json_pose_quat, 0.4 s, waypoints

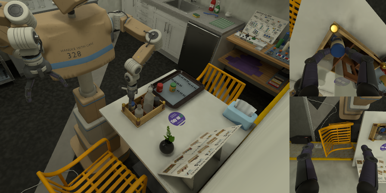R 337 -279 1406, 0 0 -100, 0 100 0, 126, tips 0 -74 146, 0 74 147. L 339 154 1045, 0 0 -100, -63 77 0, 33, tips 0 25 145, 0 -25 146. Base. Camera 976 -337 1947, -50 48 -72, 64 77 6
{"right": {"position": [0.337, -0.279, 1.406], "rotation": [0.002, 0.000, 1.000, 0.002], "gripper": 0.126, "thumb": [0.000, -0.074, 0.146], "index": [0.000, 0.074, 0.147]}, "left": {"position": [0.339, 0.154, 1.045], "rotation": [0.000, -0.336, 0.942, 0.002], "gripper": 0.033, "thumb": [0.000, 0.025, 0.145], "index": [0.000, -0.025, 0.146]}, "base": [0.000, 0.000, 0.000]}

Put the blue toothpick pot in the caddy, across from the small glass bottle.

{"right": {"position": [0.337, -0.280, 1.406]}, "left": {"position": [0.339, 0.154, 1.034], "rotation": [0.001, -0.336, 0.942, 0.001], "gripper": 0.000, "thumb": [0.000, 0.002, 0.136], "index": [0.000, 0.008, 0.132]}}
